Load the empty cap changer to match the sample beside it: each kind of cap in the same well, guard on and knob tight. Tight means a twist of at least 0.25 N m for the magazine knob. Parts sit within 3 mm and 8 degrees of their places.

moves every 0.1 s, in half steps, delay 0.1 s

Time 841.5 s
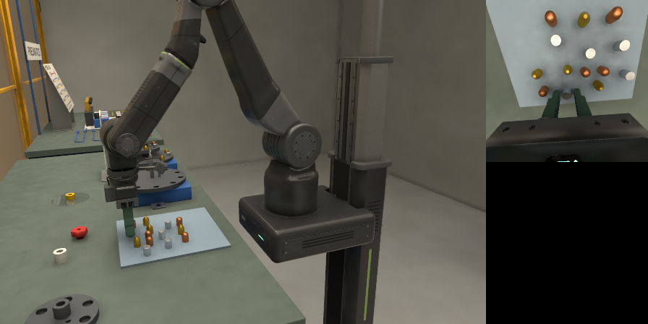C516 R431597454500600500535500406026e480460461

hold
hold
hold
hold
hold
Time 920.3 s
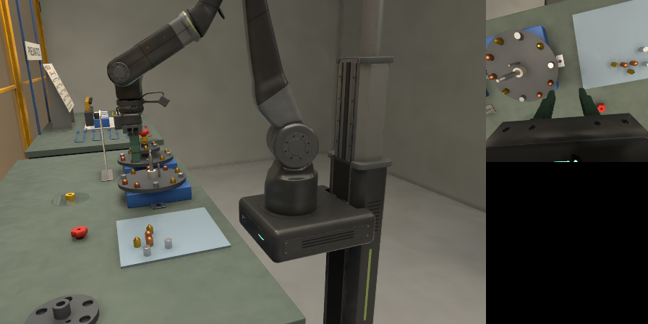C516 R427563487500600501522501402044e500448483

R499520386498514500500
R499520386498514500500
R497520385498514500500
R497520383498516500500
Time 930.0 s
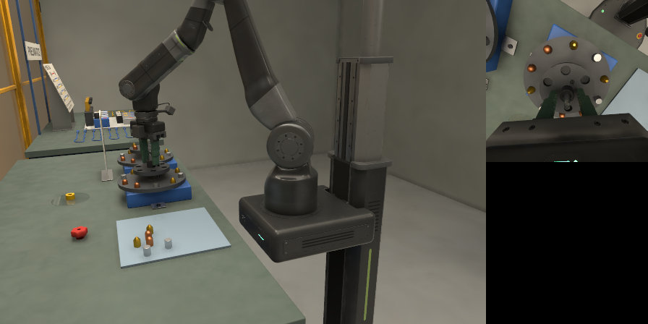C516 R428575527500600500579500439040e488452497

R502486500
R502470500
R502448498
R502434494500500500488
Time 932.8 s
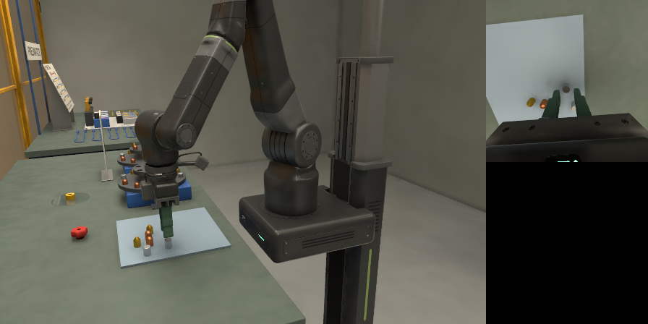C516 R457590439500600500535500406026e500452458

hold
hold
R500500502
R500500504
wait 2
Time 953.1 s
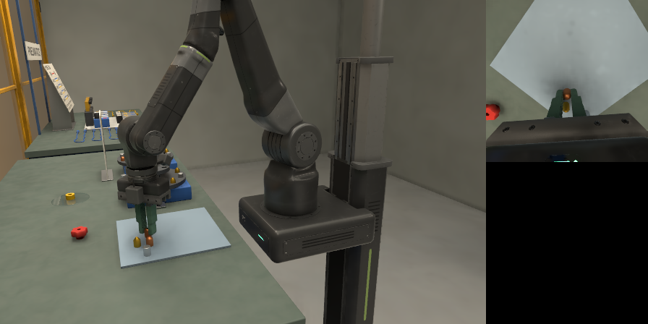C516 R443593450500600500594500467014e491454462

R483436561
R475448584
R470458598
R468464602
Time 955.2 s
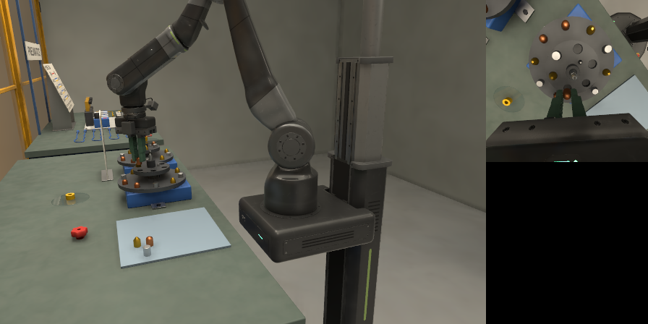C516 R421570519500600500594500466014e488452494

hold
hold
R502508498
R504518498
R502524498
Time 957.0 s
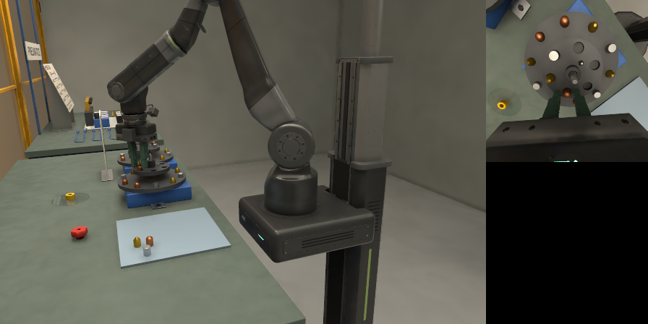C516 R422573518500600500594500466024e487452493

R514470447500512500500
R518492419500522500500
R522508401500530500497
R524518398500534500500
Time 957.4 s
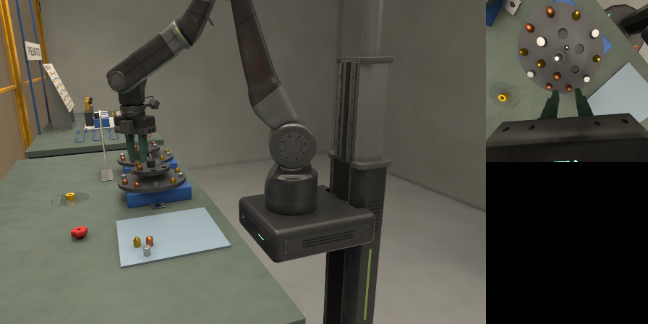C516 R424569505500600500590500456029e493450487

R524522398500536500500
R524524398500538500500
R524526398498538502500
R524526398498536502500
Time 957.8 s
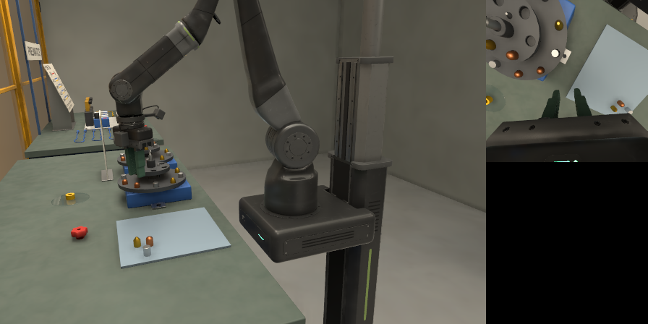C516 R429574483500600501574501433026e495450479

R524528400498536500500
R524530400498536500500
R524532400498536500500
R524532402498536500500
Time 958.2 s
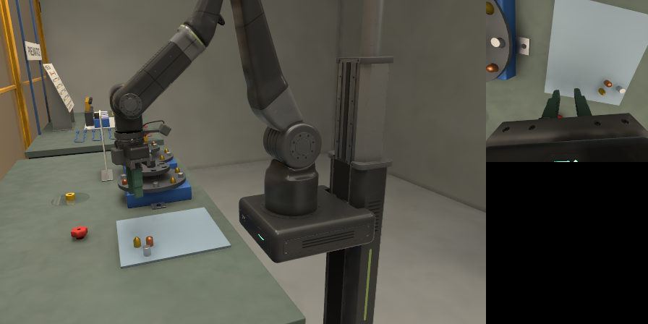C516 R434580462500600501554501416026e494451470

R521534407498530500500
R519534417498524500500
R512532445500514500500
R506528472
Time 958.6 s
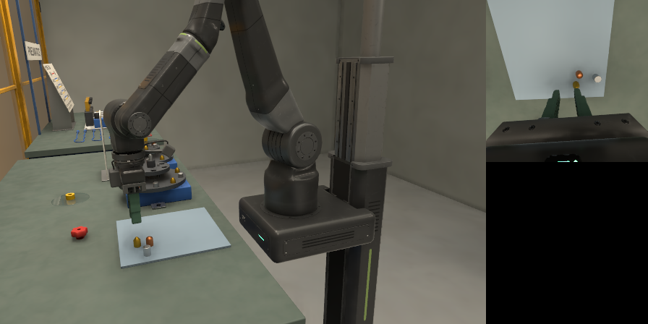C516 R438587443500600501536501407026e491455459

R503516492
R502506498498500500500
hold
hold
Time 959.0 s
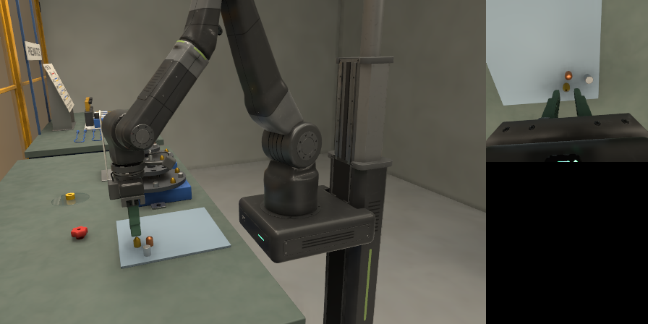C516 R439590441500600501535500406026e490456458

R500498502
hold
R500498504
hold
hold
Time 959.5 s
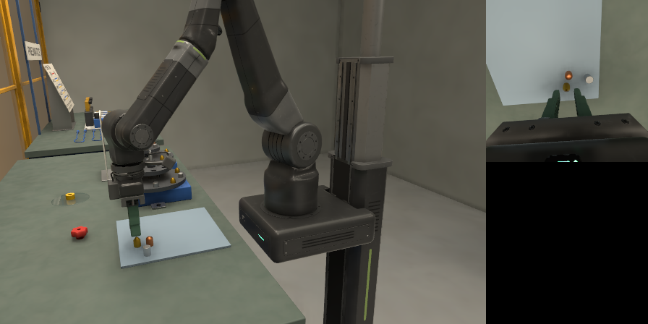C516 R439590441500600500535500406026e489456458

R502498502
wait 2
R502512502
R502526502
R502532502
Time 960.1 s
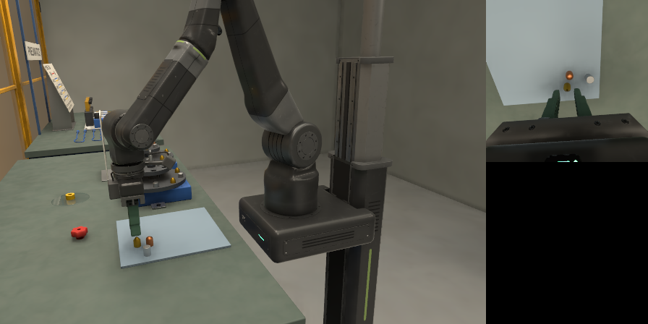C516 R439592441500600500535500406026e488457457

R502528500
R502516500
R502504500
hold
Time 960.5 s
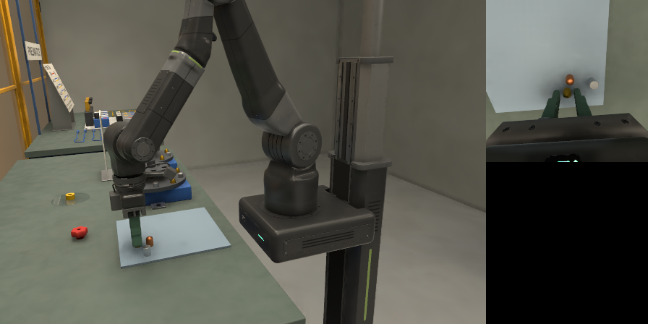C516 R439597441500600500535500406026e485459455

R502498502500500500482
hold
hold
hold
hold
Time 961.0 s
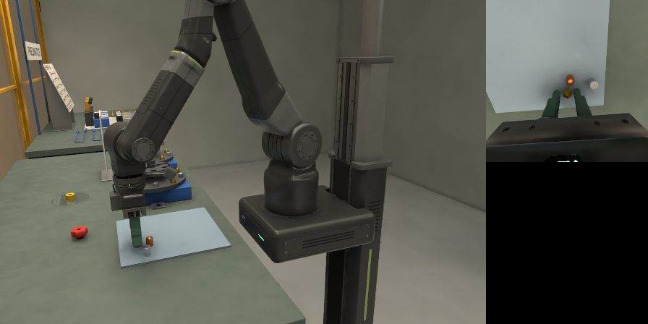C516 R439597441500600500535500406015e485459455

hold
R502496500
R502484500
R502468504
R501444516
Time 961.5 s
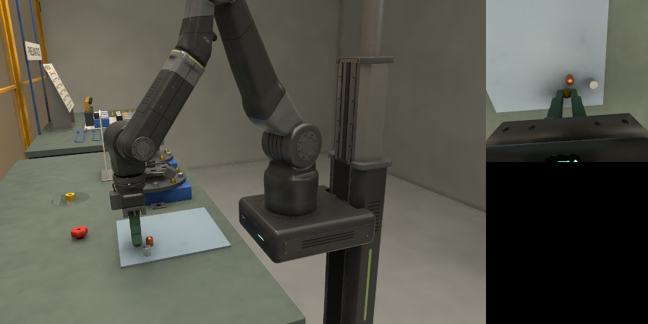C516 R439595441500600500535500406014e487457456

R499428536
R495432566
R493446592
R492458606
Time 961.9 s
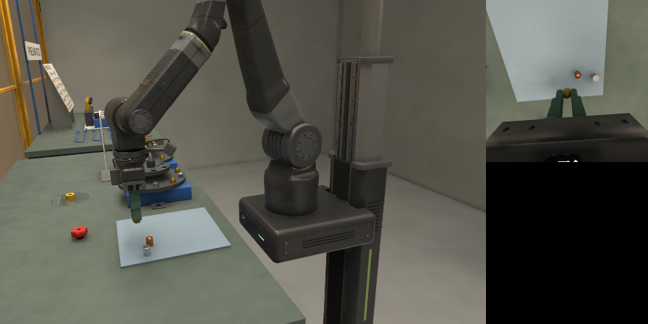C516 R438581451500600500535500406014e496451468

R491464612
R491470614
R491474614
R491476614
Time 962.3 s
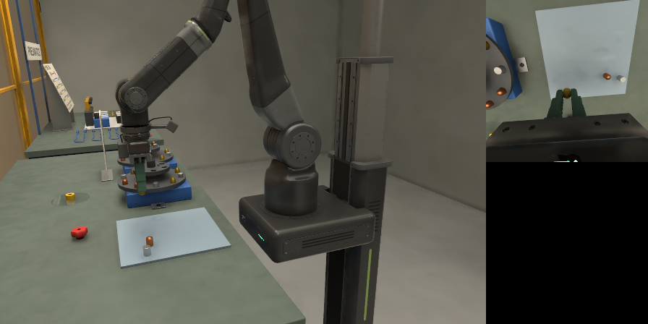C516 R436574475500600499535499406014e499448479

R491476616
R491478616
R489482613
R491486608
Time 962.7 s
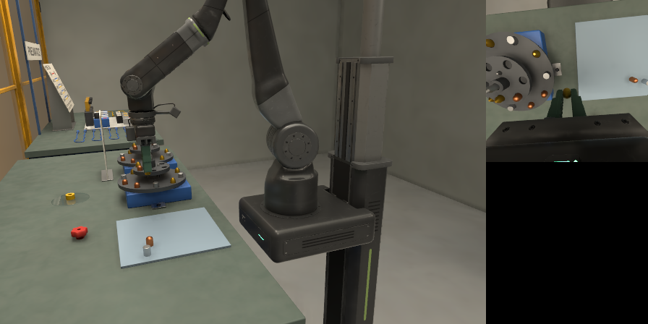C516 R434569499500600499535499406014e500447488

R492494596
R495506566
R497516536
R499512512
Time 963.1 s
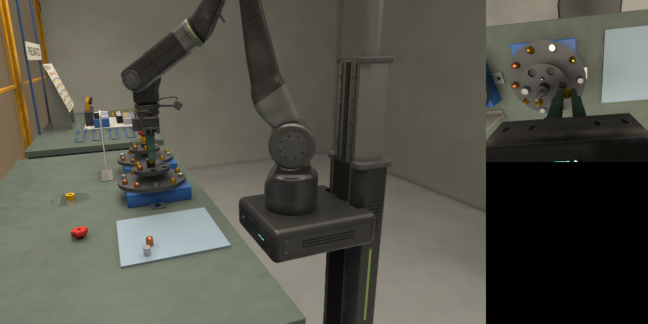C516 R432569516500600500535500406014e496449493

hold
hold
R502500500
R502502500
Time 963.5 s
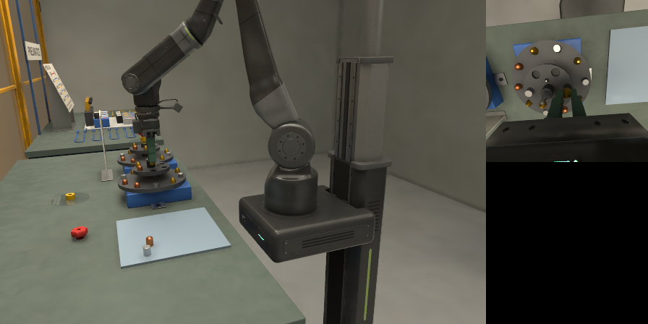C516 R432570517500600500535500406014e496449493

R502510498
R502518498
R502522498
R500522498
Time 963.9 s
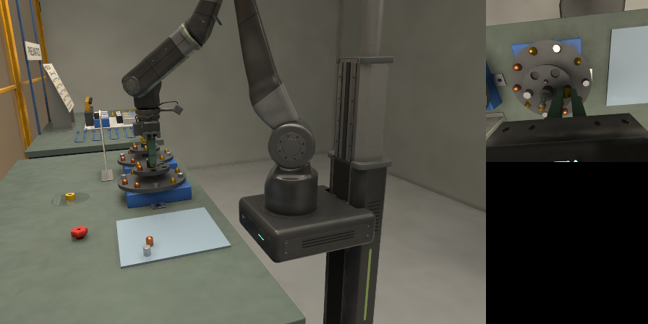C516 R432573517500600500535500406014e493450493

R500520498
R502514500500500500515
R502506500500500500510
hold
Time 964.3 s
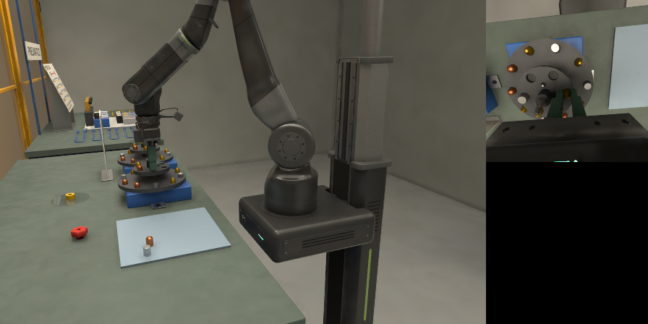C516 R432577517500600500535500406014e491451493

hold
hold
hold
R502498498
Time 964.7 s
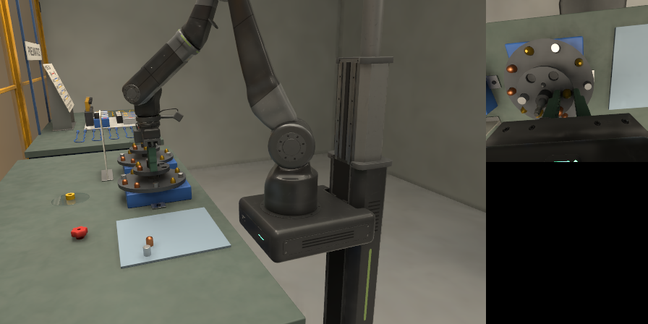C516 R432577517500600500535500406024e491451493

R502484498
R502470496
R503454486
R506450470500500500505
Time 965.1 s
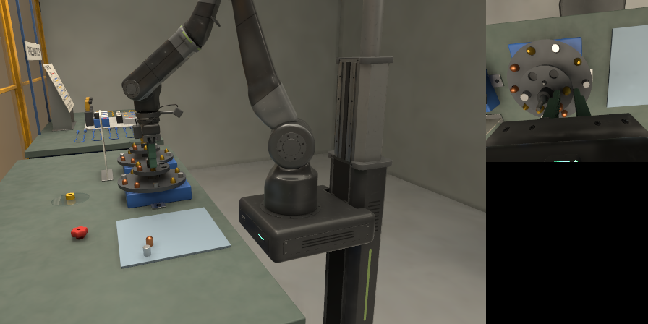C516 R432571516500600500535500406024e495449492

R513466439
R517490409
R519508393
R521518389500500500497
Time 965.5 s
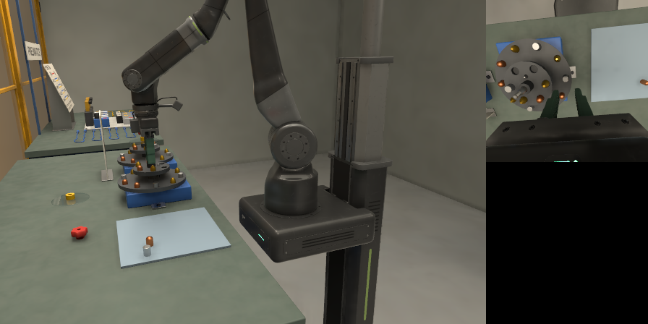C516 R435568499500600501535501406029e502447486

R521524387
R521526387
R521528389
R521530391
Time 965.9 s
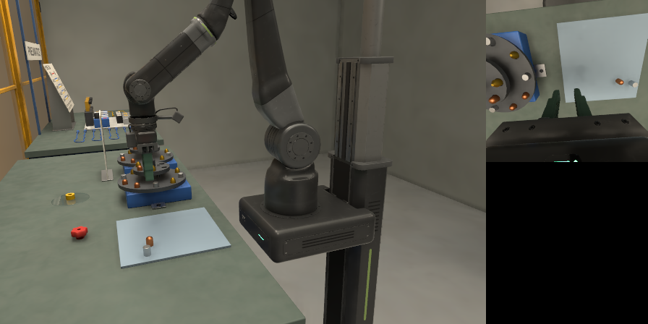C516 R439573475500600501535501406026e502447479

R521530391
R519532389
R519534389
R519534391
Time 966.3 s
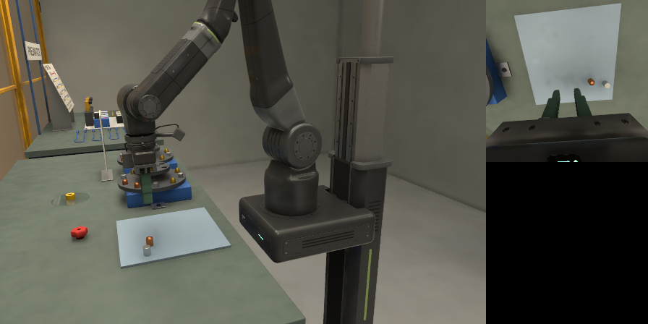C516 R443580452500600501535501406026e499450468

R520536397
R517538407
R511536437
R505530468
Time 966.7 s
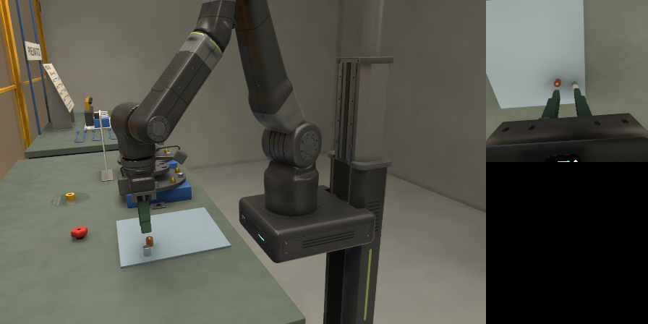C516 R447588433500600501535501406026e496454456

R503518490
hold
hold
hold
R502512500
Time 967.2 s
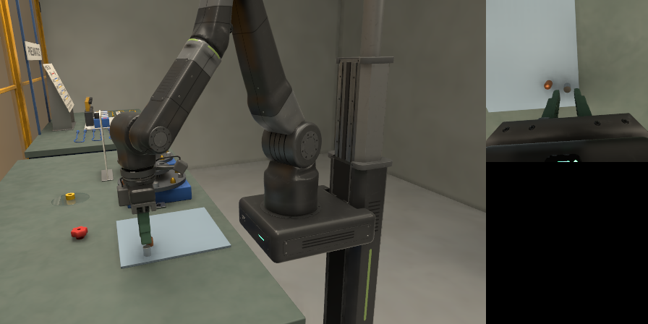C516 R447590432500600501535501406026e494455454

R502524500
R502532500
R502528502
R502518502
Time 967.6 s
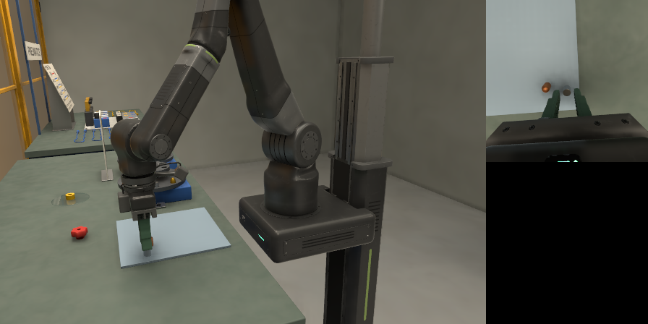C516 R447595431500600501535501406026e491458450

hold
hold
R502498502498500502482
hold
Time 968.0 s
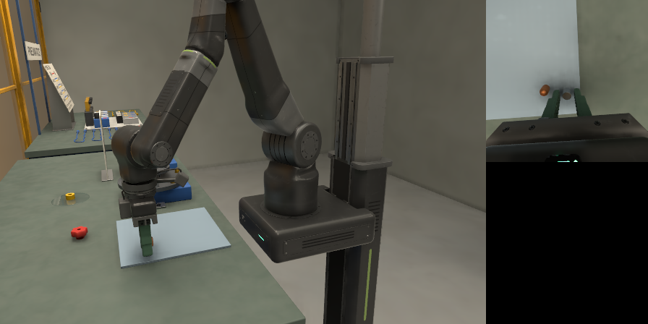C516 R447597431500600500535500406026e490459450

R502498502500500500500
hold
hold
hold
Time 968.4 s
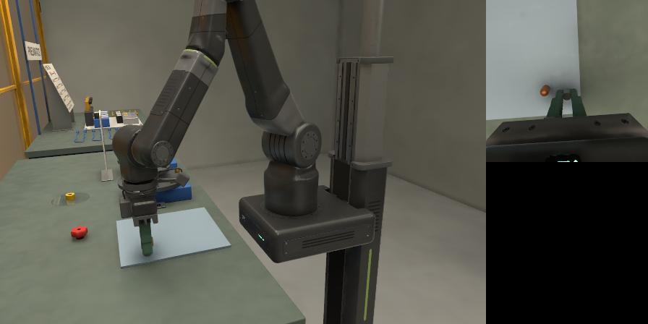C516 R447597432500600500535500406015e490459450

R500496500
R500486500
R502472504
R501452518
R499440534500502500500
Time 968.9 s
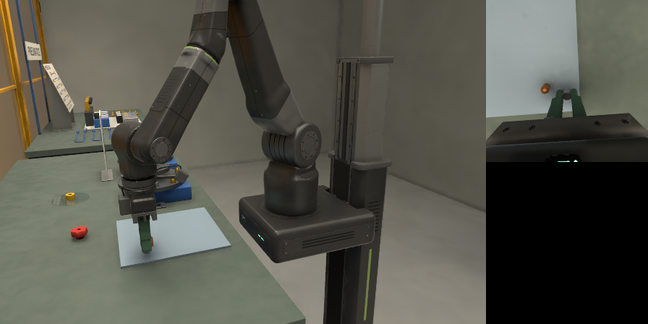C516 R447593432500600500535500406015e494456454

R495442564500504500500
R493452588500508500500
R492462602500510500500
R492468606502510500500
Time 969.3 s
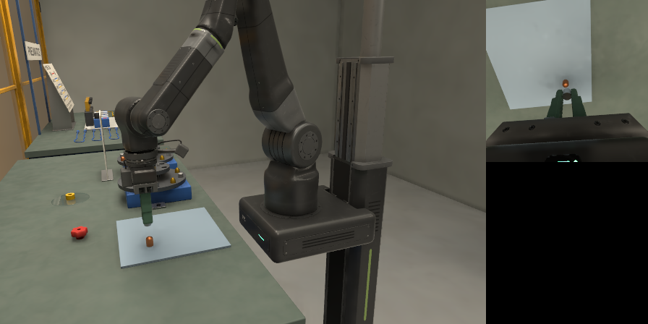C516 R445582446500600499531499405015e500450467

R492472606502508500500
R491476608502508500500
R491478608502510500500
R491478608502510500500
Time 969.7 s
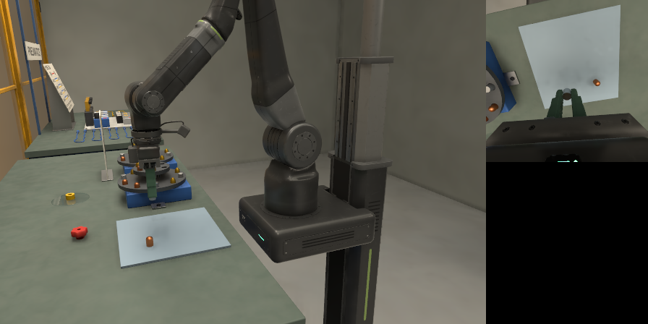C516 R444576469500600500525500403015e504447478

R491480608502508500500
R489480607502508500500
R489482607502510500500
R491482608502510500500
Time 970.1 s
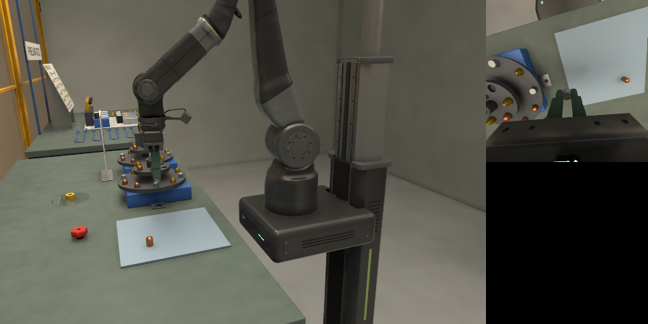C516 R441571491500600499518499402015e505446485

R491484608502510500500
R489486608502510500500
R490490602
R491496590502504500500
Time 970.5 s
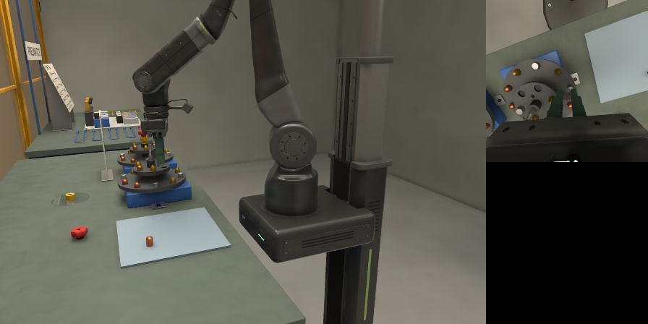C516 R439568514500600499511499401015e503447492

R495506560
R497516532
hold
R500504502
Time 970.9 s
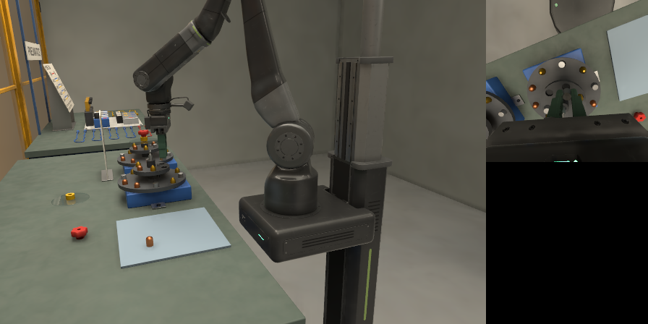C516 R438570525500600500510500400015e499448495

hold
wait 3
R502500496
R502500494
hold
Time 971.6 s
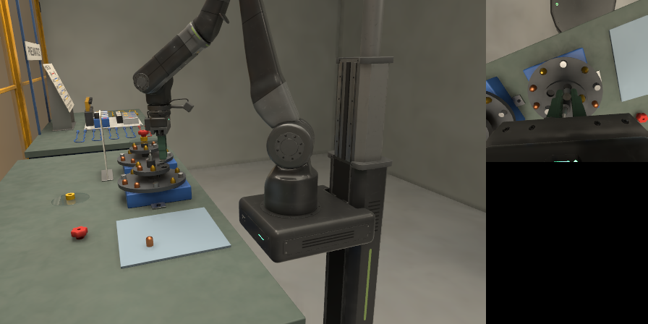C516 R438570525500600500510500400015e499448495

hold
hold
R502508500
R502518500
R500524500
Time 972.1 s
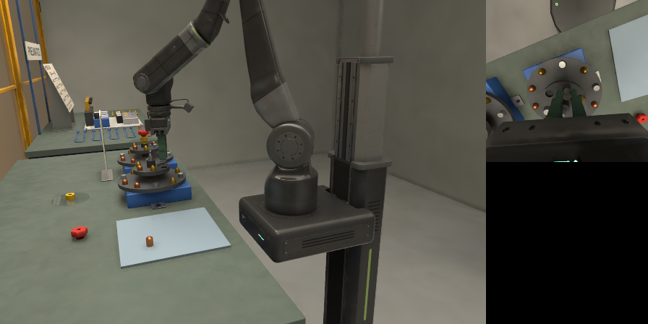C516 R439572525500600500510500400015e497448496

R500522500
R502520500
R502514498500500500514
R502508498500500500509
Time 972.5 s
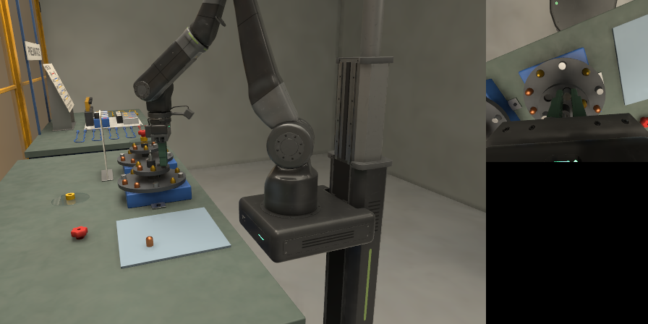C516 R438576525500600500510500400015e494450496

hold
hold
hold
hold
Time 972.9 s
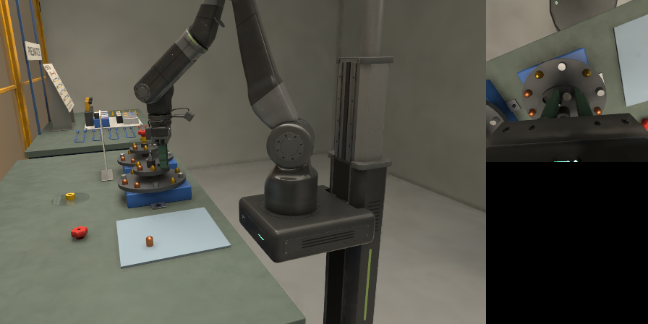C516 R438577525500600500510500400024e494450496

R502496500
R502484500
R500472496
R501460484500500500505
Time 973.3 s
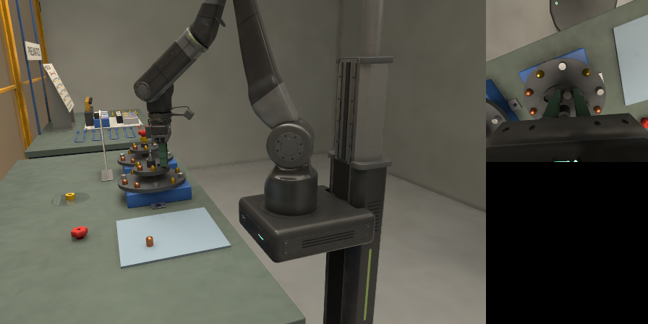C516 R438574525500600500510500400024e496449496

R505456468
R509472439500496500500
R509494410500492500500
R510510394500490500500
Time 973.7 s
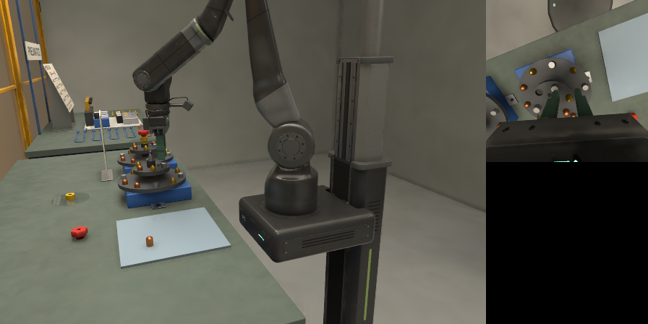C516 R439569513500600501513501401029e503447491

R511518392500490500500
R511522391498490500500
R511524391498490500500
R511526391498490500503
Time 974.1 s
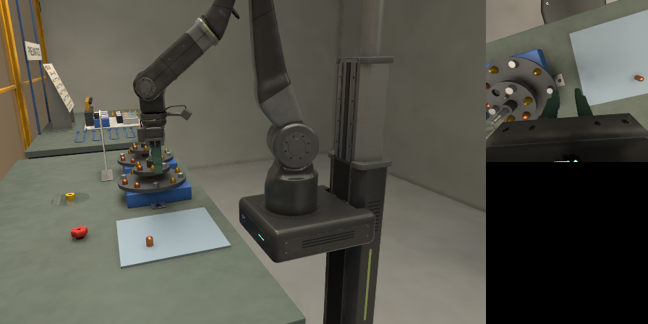C516 R441573490500600501520501402029e504446484

R511528391498488500500
R509528392498488500500
R511530392498490500500
R511530392498490500494
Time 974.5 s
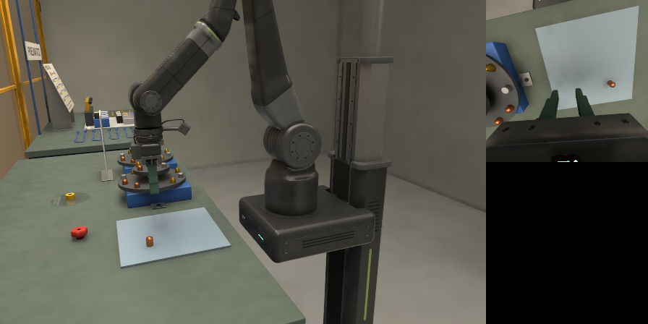C516 R443579467500600501528501404032e501448475

R511532392498488500500
R508534398498490500500
R507536410498494502500
R507534438498496500500
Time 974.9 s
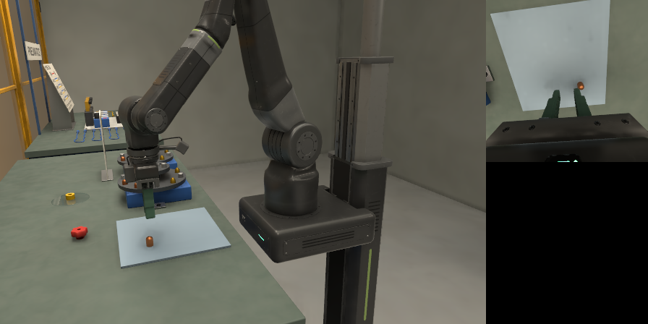C516 R445586446500600501534501406026e496452463

R503530468498498500500
R501518490
hold
hold
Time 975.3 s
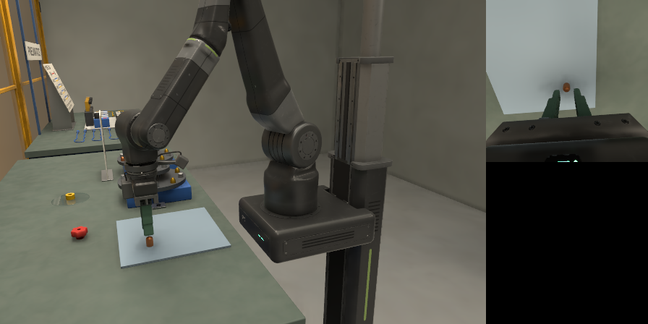C516 R446590442500600500535500406026e493454458

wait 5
R500498502
hold
hold
R502500502
R502506502
R504518502
